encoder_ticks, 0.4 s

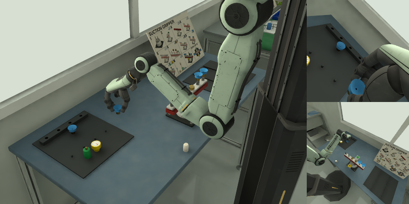R joints 43 0 120 10 -84 -14, 459 -278 131, 1 0 -100, 89 -45 0, 25, tips 20 35 148, 31 79 150, 8 80 149, -13 51 68. Torso joints 737. Base. Camera 411 812 916, -8 -82 -57, -100 10 -1
2536,2048,3408,2160,1097,1888,25,20,35,148,31,79,150,8,80,149,-13,51,68,737,0,0,2048

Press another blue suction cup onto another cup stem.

2697,2021,3506,2238,997,1792,10,22,67,136,29,62,145,8,63,143,-13,51,68,737,0,0,2048
